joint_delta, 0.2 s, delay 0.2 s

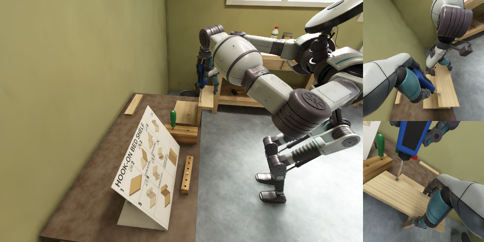R joints 120 37 -87 121 54 -88 85, 683 -11 162, 0 2 -100, 100 -1 -1, 78, tips 22 7 153, 29 106 154, 6 106 154. L joints 128 48 -77 102 107 -71 -18, 716 107 319, 2 2 -100, -31 95 1, 35, tips 23 -29 153, 28 -86 154, 6 -83 154. Torso joints 370. Base. Camera 718 1018 727, 9 -78 -62, -99 -13 1

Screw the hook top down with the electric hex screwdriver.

R497500499495505502497485t504550490i500468495m500484498 L492497500494508497476485t492455482i501531489m501512495 B500500500
